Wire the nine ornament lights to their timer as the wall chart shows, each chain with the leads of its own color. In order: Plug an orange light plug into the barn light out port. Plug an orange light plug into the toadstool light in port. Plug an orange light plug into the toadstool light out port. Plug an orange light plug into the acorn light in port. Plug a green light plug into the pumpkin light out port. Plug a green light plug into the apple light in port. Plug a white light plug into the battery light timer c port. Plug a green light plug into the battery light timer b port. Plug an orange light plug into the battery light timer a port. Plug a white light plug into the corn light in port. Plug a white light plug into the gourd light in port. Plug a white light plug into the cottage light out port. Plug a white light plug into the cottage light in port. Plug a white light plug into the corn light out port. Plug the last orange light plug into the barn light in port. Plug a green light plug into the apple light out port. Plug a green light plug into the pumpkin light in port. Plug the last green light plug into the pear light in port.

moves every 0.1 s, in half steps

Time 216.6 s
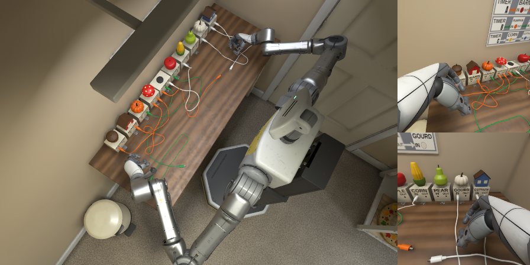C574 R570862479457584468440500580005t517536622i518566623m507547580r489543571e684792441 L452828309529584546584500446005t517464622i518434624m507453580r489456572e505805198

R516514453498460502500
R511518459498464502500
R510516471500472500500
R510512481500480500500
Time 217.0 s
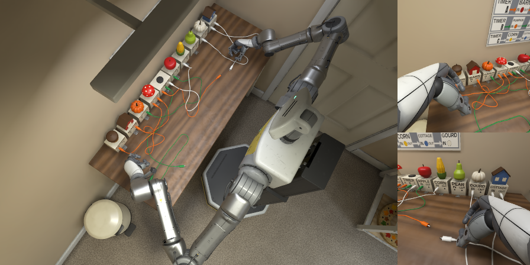C574 R572866470466584457421500561005t517536622i518566623m507547580r489543571e675772451 L452828309529584546584500446005t517464622i518434624m507453580r489456572e505805198

R511510485500482500500
R512510487500482500500
R507516484500480500500
R505518485500484498500
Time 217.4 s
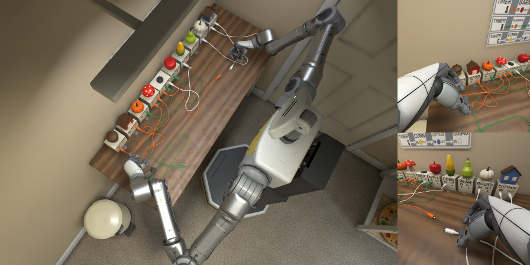C574 R574869467472584453414499550005t517536622i518566623m507547580r489543571e665763456 L452828309529584546584500446005t517464622i518434624m507453580r489456572e505805198

hold
R501502496
hold
R502498498
hold
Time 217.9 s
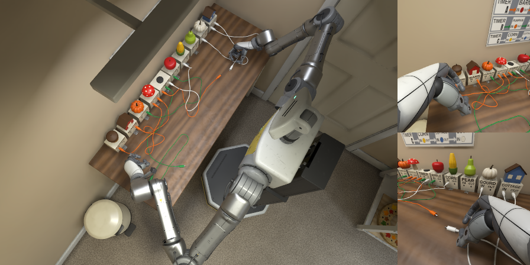C574 R574870467474584453413500549005t517536622i518566623m507547580r489543571e664764457 L452828309529584546584500446005t517464622i518434624m507453580r489456572e505805198

R499500496t500498500i500502500
R487510478t499495500i499504500
R477522460
R481528461i500502500e502542502
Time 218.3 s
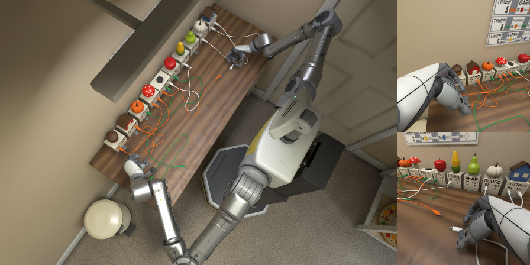C574 R571874461474584452413500549011t517531622i518570624m507547580r489543571e665768456 L452828309529584546584500446005t517464622i518434624m507453580r489456572e505805198

R491528479e500536500
R496522491e498528500
R502518498e498522500
Re498510500
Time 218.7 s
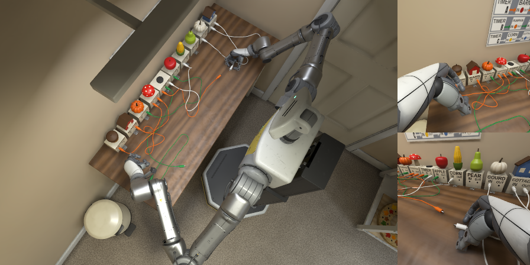C574 R570878460473584452413500549011t517531622i518570623m507547580r489543571e665773456 L452828309529584546584500446005t517464622i518434624m507453580r489456572e505804198

R504504499500500500500
hold
hold
Rt500500501i500499501
Rt501504501i500496501
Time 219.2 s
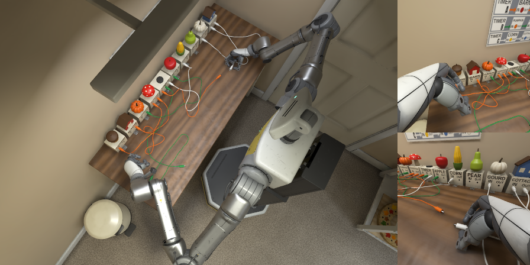C574 R570878460473584452413500549011t517531622i518570624m507547580r489543571e664773456 L452828309529584546584500446005t517464622i518434624m507453580r489456572e505804198

hold
Rt501504500i500495500
Rt500504500i500495500
Rt501504500i501495500
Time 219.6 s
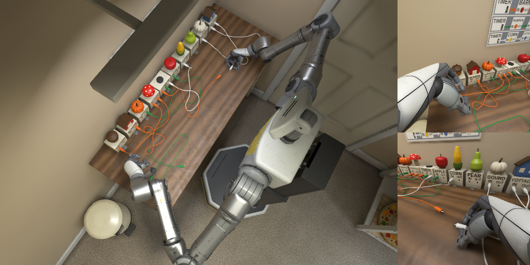C574 R570878460473584452413500549004t517536622i519565624m507547580r489543571e664773456 L452828309529584546584500446005t517464622i518434624m507453580r489456572e505804198

Rt501504500i501495500
Rt500499500i499500500
Rt501508497i501492496m500500498r500500499
Rt502517494i503484491m500500496r500500497
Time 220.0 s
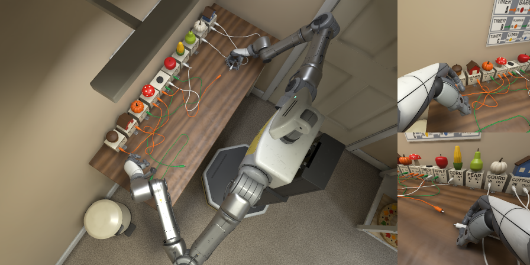C574 R570878460473584452413500549001t518538621i519562623m507547580r489543571e664773456 L452828309529584546584500446005t517464622i518434624m507453580r489456572e505804198

Rt502523490i504479487
Rt502521491m500500497r500500497
Rt502522491m500500497r500500497
Rt502522491m500500497r500500497
